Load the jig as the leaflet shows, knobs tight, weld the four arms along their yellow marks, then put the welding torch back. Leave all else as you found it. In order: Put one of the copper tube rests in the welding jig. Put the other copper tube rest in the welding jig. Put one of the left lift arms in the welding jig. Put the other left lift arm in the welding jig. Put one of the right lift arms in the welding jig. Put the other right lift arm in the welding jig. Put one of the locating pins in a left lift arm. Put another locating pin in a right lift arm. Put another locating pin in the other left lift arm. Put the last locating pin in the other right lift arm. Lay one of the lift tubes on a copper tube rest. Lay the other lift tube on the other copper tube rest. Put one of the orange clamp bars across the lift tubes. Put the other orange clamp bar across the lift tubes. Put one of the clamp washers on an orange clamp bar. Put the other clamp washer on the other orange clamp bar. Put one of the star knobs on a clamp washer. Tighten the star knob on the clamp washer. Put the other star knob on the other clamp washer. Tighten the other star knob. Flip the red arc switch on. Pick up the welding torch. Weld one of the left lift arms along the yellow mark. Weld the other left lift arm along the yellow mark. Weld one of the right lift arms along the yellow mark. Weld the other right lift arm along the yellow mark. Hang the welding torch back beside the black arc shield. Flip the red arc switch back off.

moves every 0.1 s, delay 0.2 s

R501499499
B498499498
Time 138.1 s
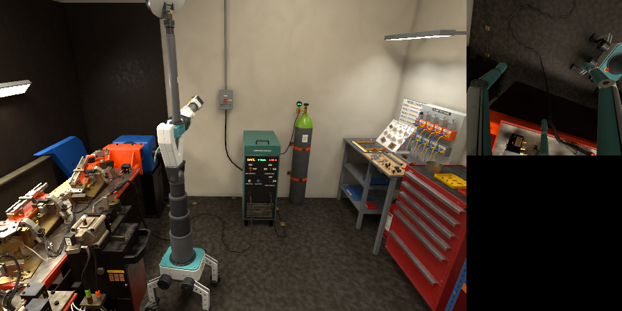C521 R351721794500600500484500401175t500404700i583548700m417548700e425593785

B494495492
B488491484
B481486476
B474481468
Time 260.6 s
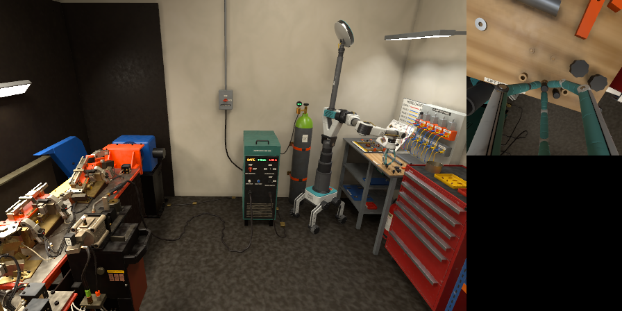C521 R847731801500600500481500402014t500487700i512507700m488507700e765640769

Rt500510496i486492494m513492495
Rt500514494i481489491m518490492
Rt500513495i482490492
Rt500508497i487493495m512493495
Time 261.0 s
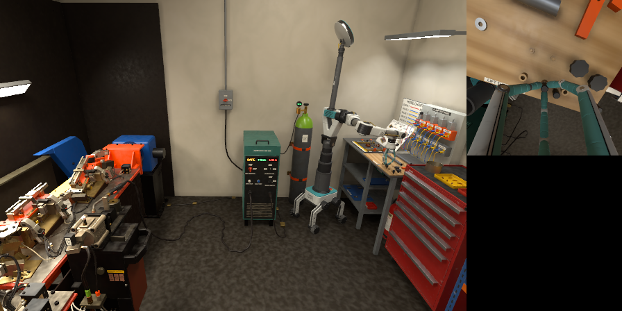C521 R847731801500600500481500402012t500489699i511506700m489506699e765640769

Rt500507498
hold
hold
R501478506
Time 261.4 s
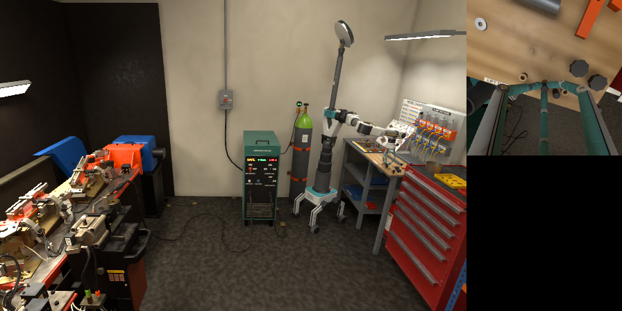C521 R847731801500600500481500402012t500488699i511506699m489506699e765640769

R504460514e504497499
R510456532500499500500e519498498
R515468549500497500500e539501498
R520484562e556502499
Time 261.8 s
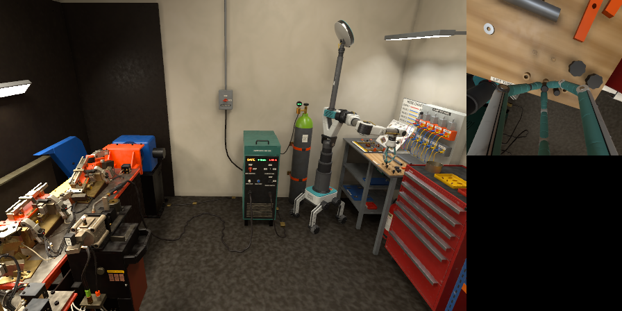C521 R848722804500600500481500402012t500488699i511506699m488506699e766639769

R522493568500496500500e564502501
R522497571500497500500e570503505
R522498572500496500500e576504511
R523499572500497500500i488493495m513495495e578506516
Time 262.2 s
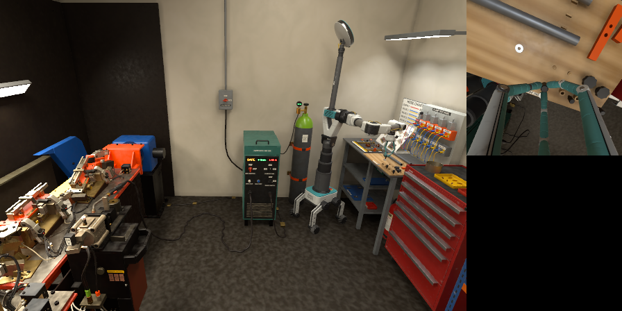C521 R855718824500600500485500401012t500488699i511506699m488506699e785640769

R523499572500496500500
R522499572
R521499572501497500500
R521498572501497499500
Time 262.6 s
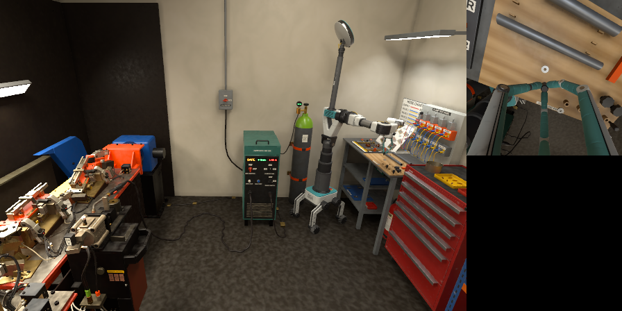C521 R862718847500600499489499401012t500488699i511506699m489507699e811641775

R521498572501496499500
R522498572500496499500
R522498572500496500500
R522499572
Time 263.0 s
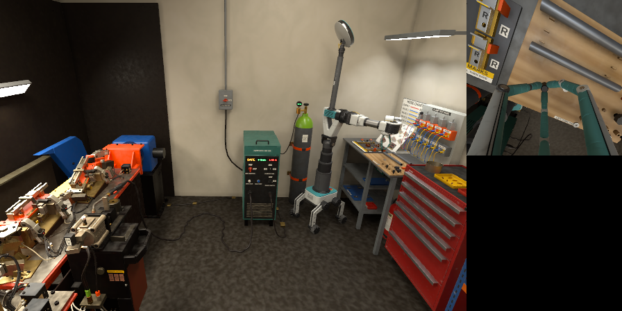C521 R870718869500600500493500400012t500488699i511506699m489507699e835642789

R521499572501497500500
R521499572501497499500i486494495m512493495
R520500571501497499500e541501559
R519510566501497499500
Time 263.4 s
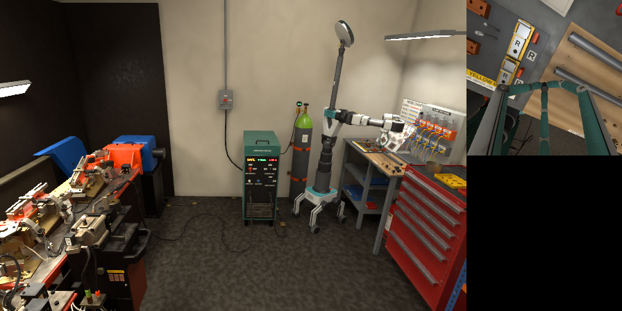C521 R877718892499600500496500400012t500488699i511506699m489507699e854644807

R517519558
R511519539
R505512522t500509497i485493494m514493495
Rt500511496i483492493m516492493
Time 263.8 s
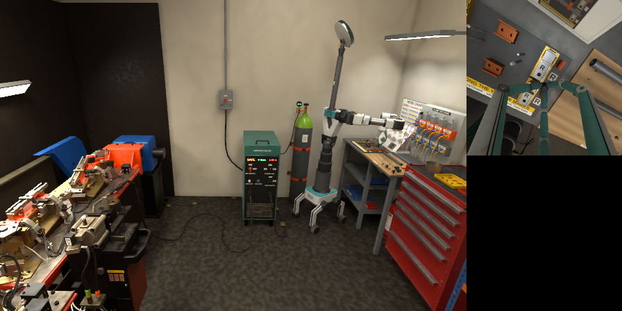C521 R883723912499600500499500400012t500488699i511506699m489506699e864646825

Rt500508497i487494495m512494495
hold
hold
Rt500507498
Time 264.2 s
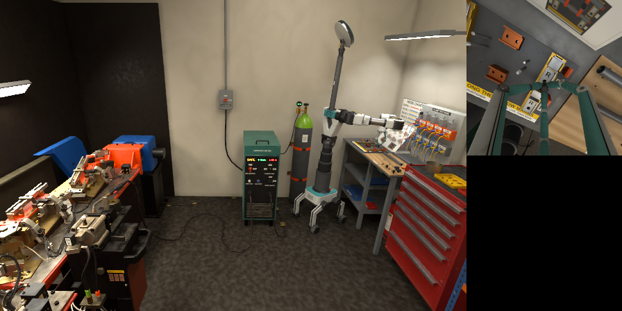C521 R884724913500600500499500400012t500489699i511506699m489507699e865646827

hold
R498498499
R497498499
R497498499499500500500
hold
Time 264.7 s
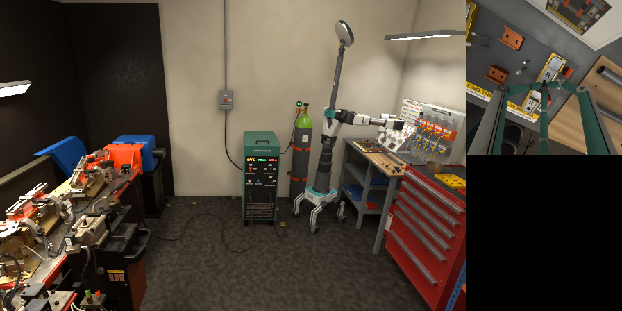C521 R884724913500600501499501400012t500489699i511506699m489507699e864646827

hold
hold
R499504501
R499509501
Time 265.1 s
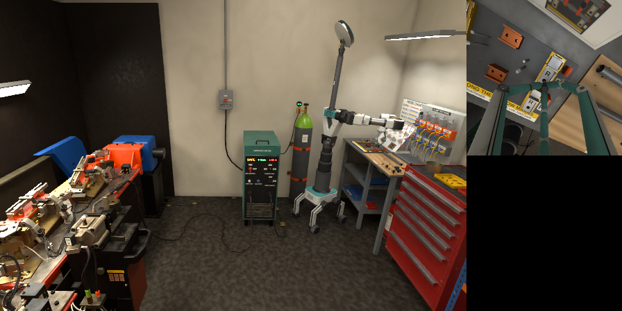C521 R884724913500600500499500400012t500489699i511506699m489507699e864646827

R499512501
R499511501
R499507501
hold
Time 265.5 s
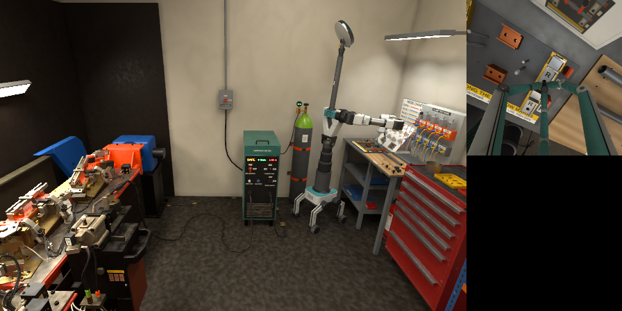C521 R884727913500600500499500400012t500489699i511506699m489507699e865648827

hold
hold
hold
R499504500
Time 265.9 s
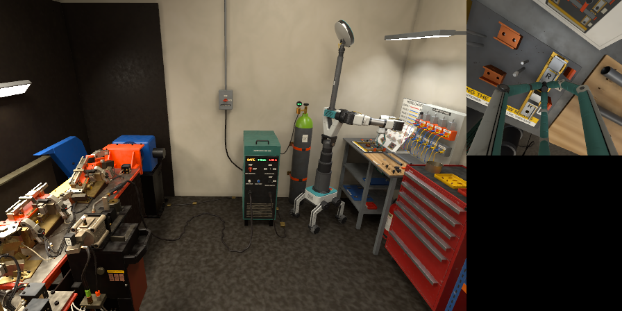C521 R884729913500600500499500400012t500489699i511506699m489507699e865648827

R499509500
R498509500
hold
hold
hold
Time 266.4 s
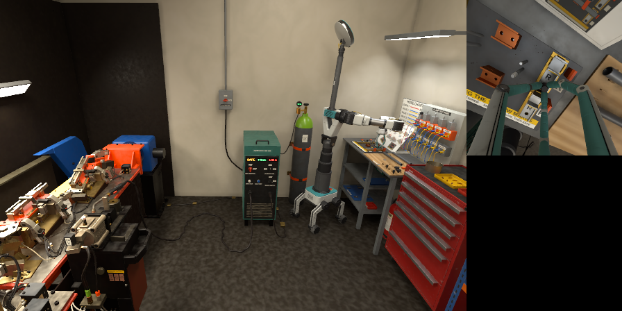C521 R884731913500600500499500400012t500489699i511506699m489506699e865649827

Rt500504499i493497498m507497498
Rt500501500i499500500m500500501
Rt500499500i501500500m499500500
R499500500t500498500i501501500m499501500
Rt500498500i501501500m498501500
Rt500497500i502502500m498502500
Ri503502500m497502500
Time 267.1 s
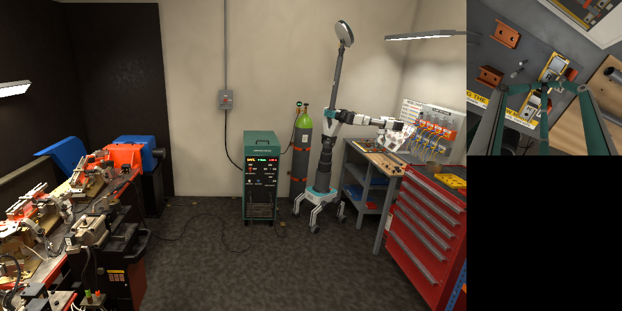C521 R884731913500600500499500400016t500486699i513507700m487507699e865649827

Ri503503500
Rm499501500
hold
hold
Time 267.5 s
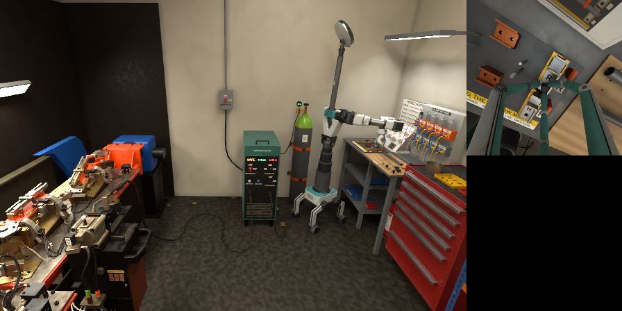C521 R884732913500600500499500400021t500484699i515508699m484509699e865649827

Ri502502501
Ri502503501
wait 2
R496484492500501500500t500497500i505505501m498501500
R492472481500503500500
R486470462500509500500t500497500i505505500
R481480445500514500500i500499500
R477490434500518500500i498498500
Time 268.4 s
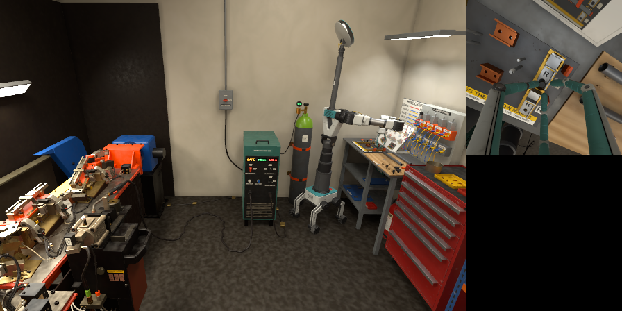C521 R882726908500600500496500400029t500481699i520513700m483510699e862647822

R476495429500519500500i498498500
R475496428500520500500
R475497429499520500500
R475497429499521500500
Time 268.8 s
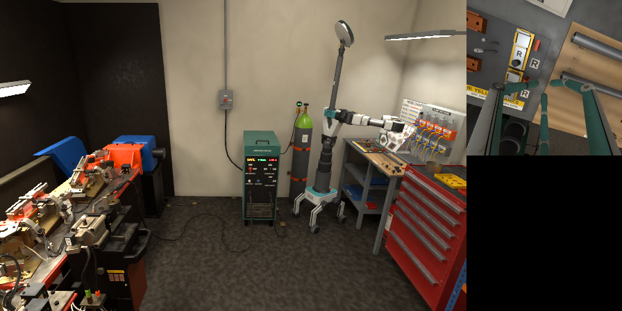C521 R875723886501600500476501403028t500480699i518511700m483510699e849645802

R475497429499520501500
R475497428500520501500
R474496428500520501500e425493454
R474496428500520500500
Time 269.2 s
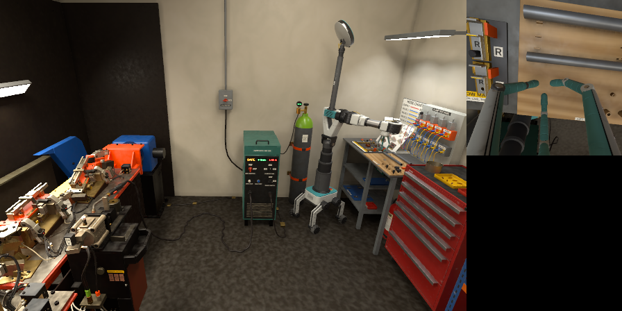C521 R868723864500600500455500411028t500480699i518511700m483510699e829643784

R475497429499521500500
R475497429499521500500
R475497428499521501500e421494480
R475497428500520500500e420495486
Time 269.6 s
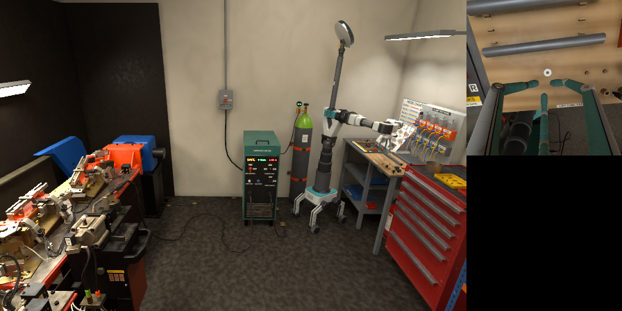C521 R860722840501600500436500424028t500480699i518511700m483510699e803640772

R475497428500520500500e423496491
R475497428500520500500e427495496
R475497428499519500500e433495500
R475497428499515500500e440496504
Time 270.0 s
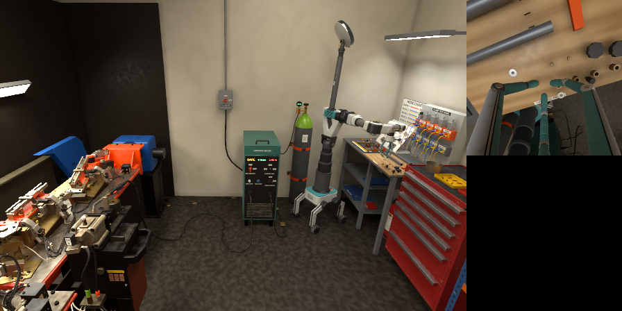C521 R853721817500600500420501440028t500480699i518511700m483510699e778638769

R476497431e449497506
R483497450
R490498473
hold
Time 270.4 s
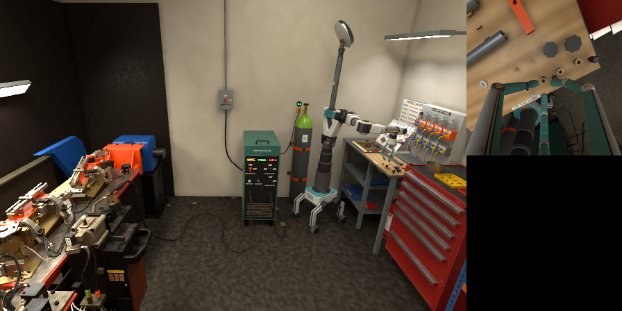C521 R845721795500600500413500451028t500480699i518511700m483510699e760637770

R499499499
hold
R500499501500501500500
R500499501
hold
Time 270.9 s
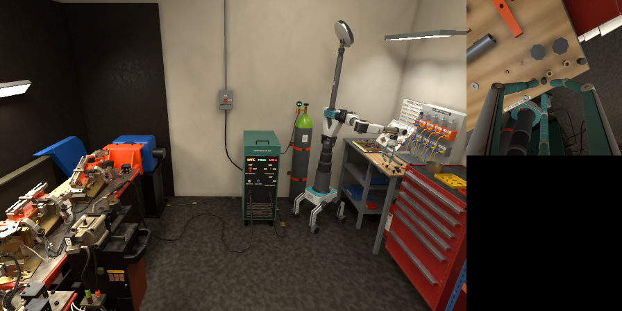C521 R844721793500600500413500451028t500480699i518511700m483510699e758637770

R500506502
R500519502
R500528502500500501500
R500529501e507507498
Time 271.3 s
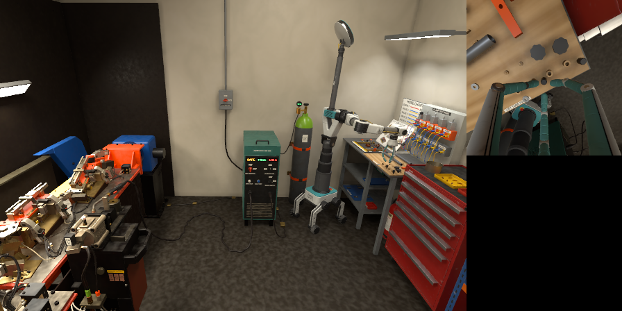C521 R844723793500600500412500452028t500480699i518511700m483510699e758637770

R500522501e505508498
hold
hold
hold
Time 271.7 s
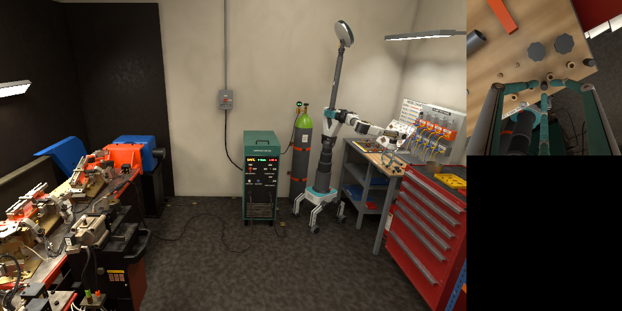C521 R844731793499600500412500452028t500480699i518511700m483510699e760639770

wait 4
R501499502
hold
hold
hold
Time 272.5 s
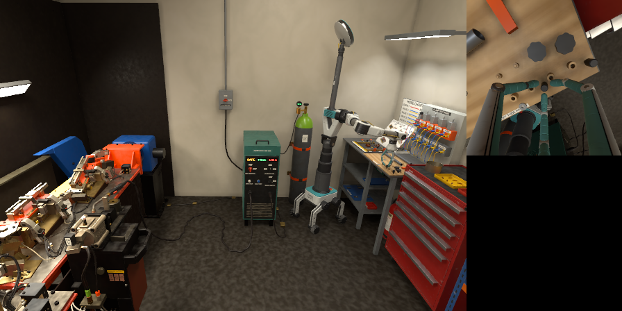C521 R845731793500600500413500452028t500480699i518511700m483510699e761639770

R500499501
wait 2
Rt500504500i495497500m504498500
hold
Rt500504500i495497500m504498500
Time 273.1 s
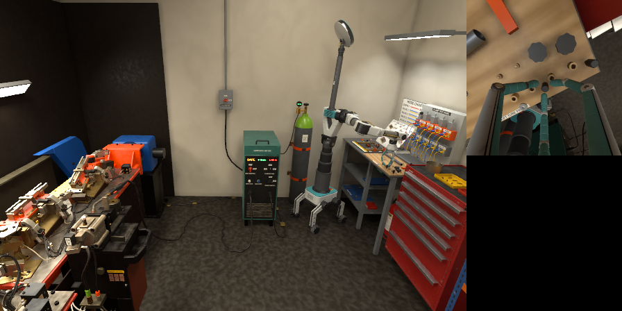C521 R845731793500600500413500452025t500481699i517510700m483510699e761639770

Rt500504500i495497500m504498500
Rt500504500i495497500m504498500
Rt500504500i495497500m504497500
Rt500502499i495497498m504497498
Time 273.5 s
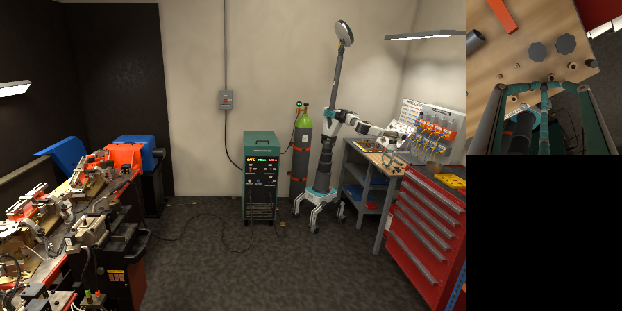C521 R845731793500600500413500452015t500486699i511507700m488507700e761639770

Rt500507497i489493495m511494495
Rt500513495i483490492m517491492
Ri483491492m517491493
hold
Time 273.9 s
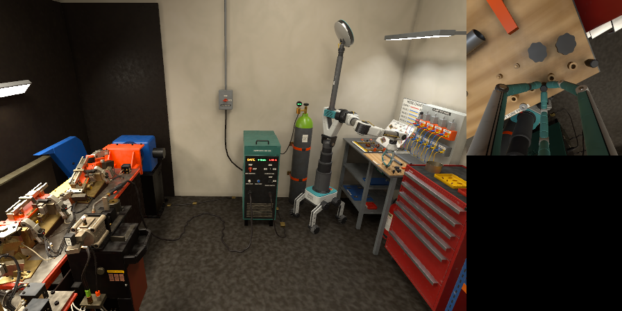C521 R845731793499600500413500452012t500487699i510505700m489506699e761639770

hold
R500479507500499500500
R501462516500496500500
R502461536500489500500e511495499
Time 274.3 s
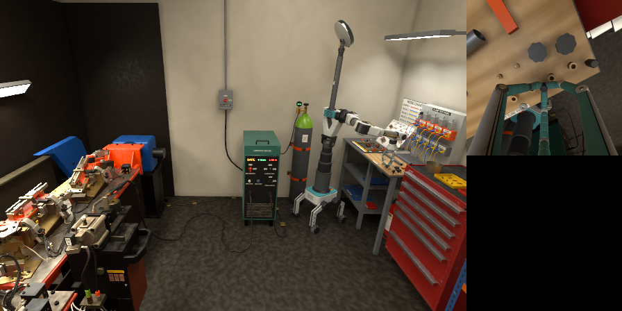C521 R845731793499600500413500451011t500487699i510506699m489506699e761639770

R504475555500482500500e524500497
R505489568500476500500e536503496
R506496574500474500500e548504497
R506498575500473500500e556504499
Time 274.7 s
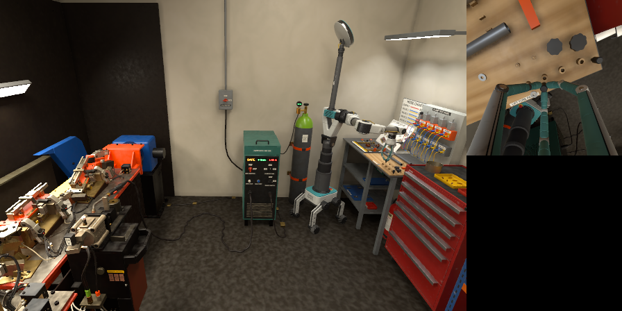C521 R846721804500600500419500441011t500487699i510506699m489506699e763637769

R505499576500473500500e563505502
R505499576500473500500e568505505
R505499576501473500500e573506511
R505499576501473500500e577507517
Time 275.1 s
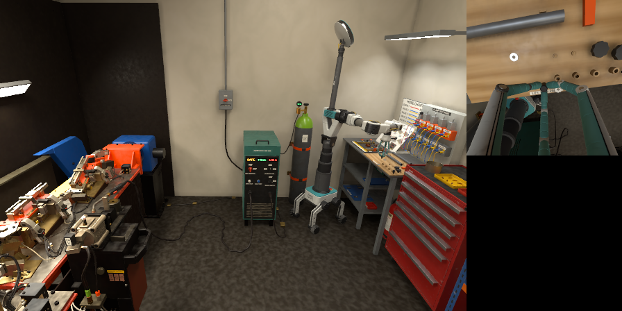C521 R848721831500600499443499418011t500487699i510506699m489506699e786639769

R505499576501473500500
R505499576501473500500
R505498576501473500500
R504498576500473500500
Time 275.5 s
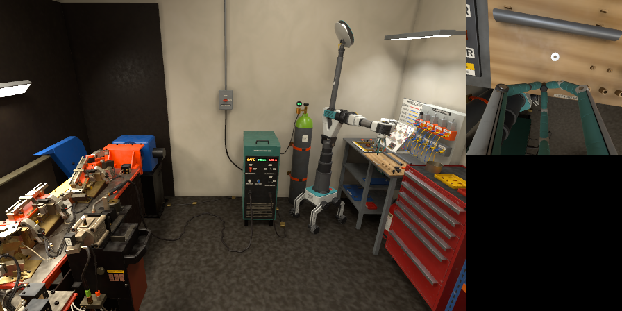C521 R850721855500600500470500405011t500487699i510506699m489506699e812641776

R504499576500473500500e578505551
R504499576501472500500
R504498576501472500500
R504498575501473499500
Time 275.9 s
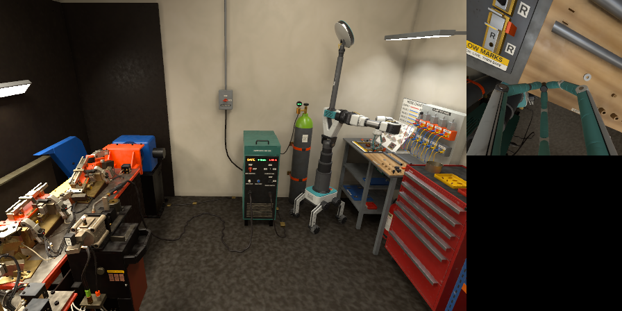C521 R853721879500600500500500400011t500487699i510506699m489506699e839644792

R504498575501473499500
R504499576501473499500
R504499576501473500500
R504499576500473500500e535501573
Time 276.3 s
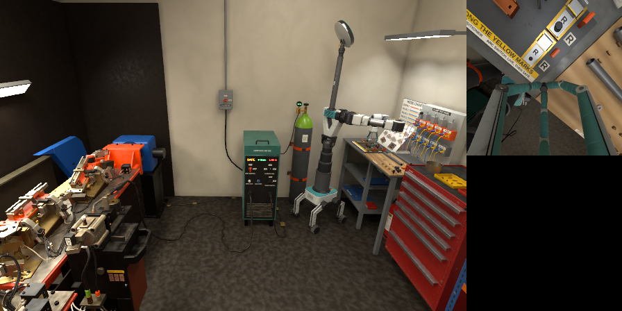C521 R855721902500600500530500404011t500487699i509506699m489506699e858645815

R504498575500473500500
R504498575501473499500
R504498575501473499500i484490493m516490493
R504499575501473499500
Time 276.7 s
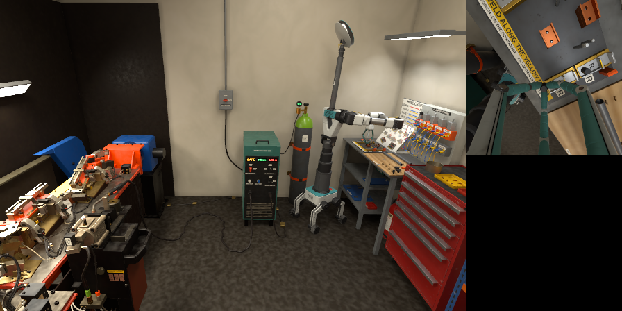C521 R857721927499600499557500417011t500487699i509506699m489506699e869646840

R504499575501473499500
R504499575501475499500
R504500574501478500500
R504505572501485500500
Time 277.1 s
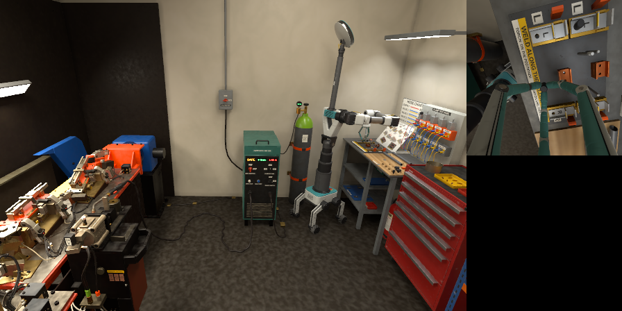C521 R859721950500600500578500438011t500487699i510505699m489506699e873647863

R503511565
R502511546501497499500
R500507525
hold
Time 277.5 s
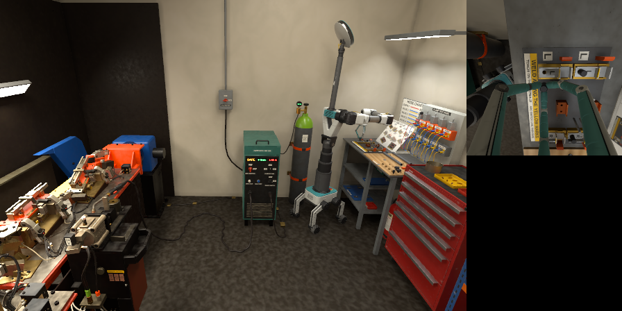C521 R860724972499600499586501448011t500487699i510505699m489506699e871648883

hold
hold
hold
hold
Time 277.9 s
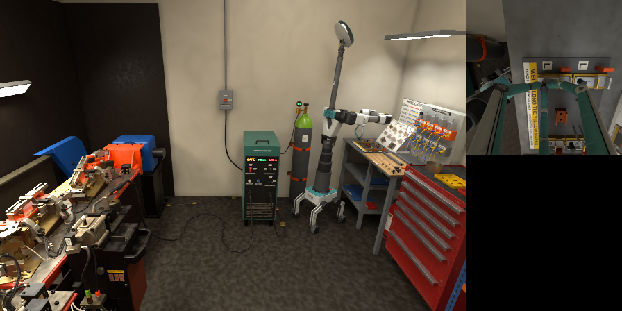C521 R860725974500600500586500449011t500487699i510505699m489506699e870649885

R498498500
R497498500
hold
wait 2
R499504500
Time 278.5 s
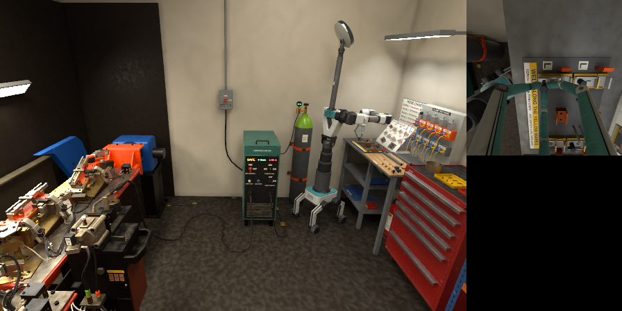C521 R860724974500600501586500448011t500487699i510505699m489506699e870649885

R499509501
R499512500499500500500
R499512501
hold
R498504500
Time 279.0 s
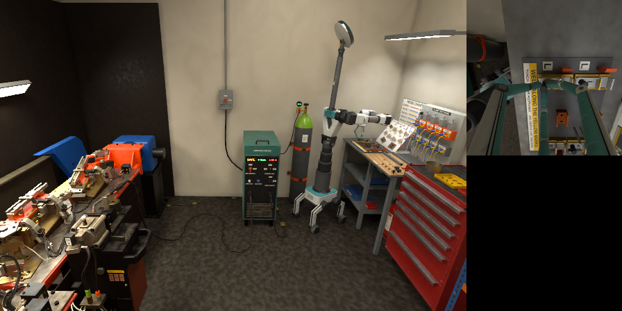C521 R860727974500600500586500448011t500487699i510505699m489506699e870650885

hold
hold
hold
hold
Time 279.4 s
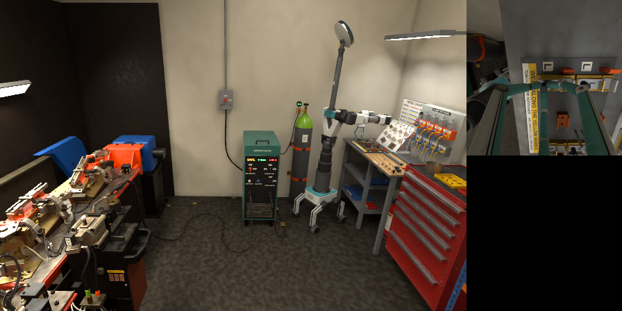C521 R860729974500600500586500448011t500487699i510505699m489506699e870651886

R499504501
R499509501
hold
R499505500
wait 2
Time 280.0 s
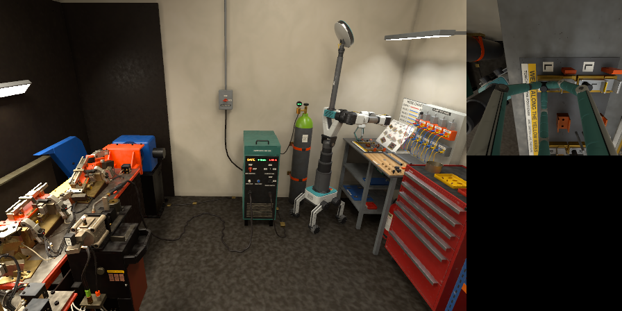C521 R860731974500600500586500448011t500487699i510505699m489506699e870652886

hold
Rt500509497i488493495m512492495
Rt500503499i496498499m504497499
Rt500499500i501500500m499500500
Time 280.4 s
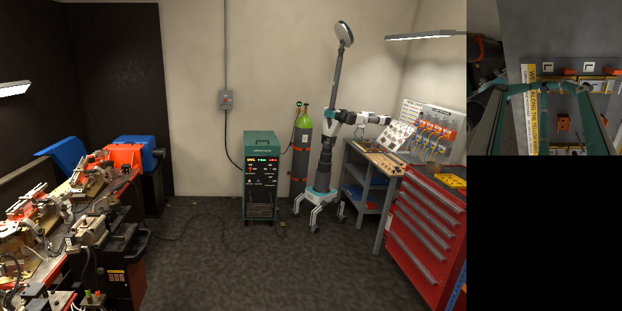C521 R860731974500600500586500448011t500487699i510505699m489506699e870652886

Rt500499500i501500500m499501500
R498500501t500498500i501501500m499501500
Rt500498500i502501500m498501500
Rt500497500i503501500
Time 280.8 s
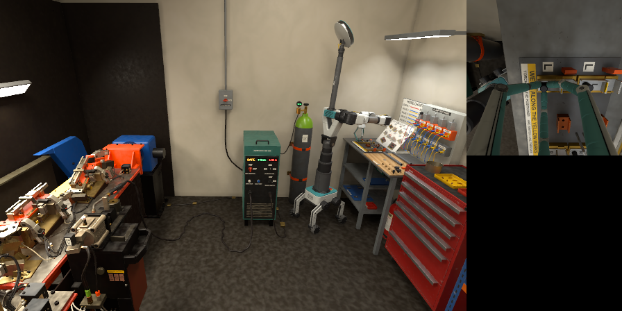C521 R860731973500600500586500448015t500486699i511506700m487507699e870652886

Rt500497500
Ri503501500
hold
hold
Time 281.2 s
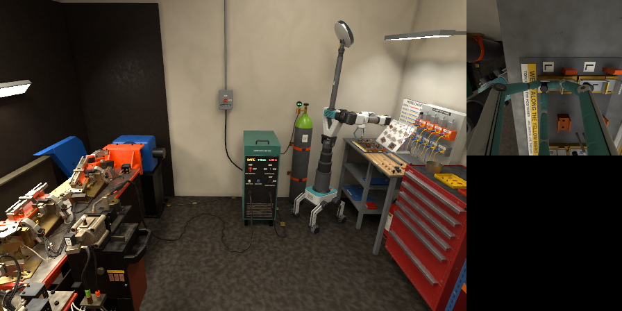C521 R860732974500600500586500448019t500483698i512507699m485508699e870652886

Ri503500501
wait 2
R498484492500501500500t500497501i508503501m497502500
R498472481500503500500t500496501i509503501
R496471461500510500500t500498501i506503500
R495481443500517500500i499500500
R494492431500522500500e505495433
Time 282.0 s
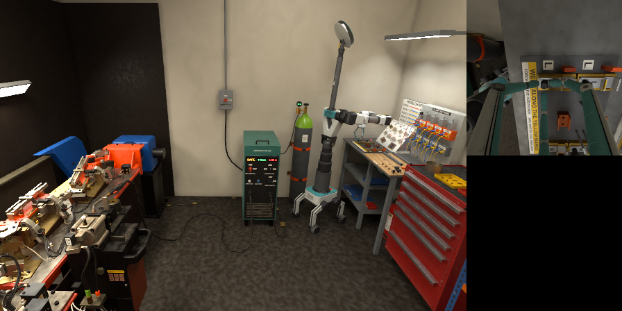C521 R860727971500600500585500447029t500479699i520510700m483510699e871649881

R494496426500525500500e502495426
R493497425499526500500i499500500
R492498425499526500500
R492498425499526501500
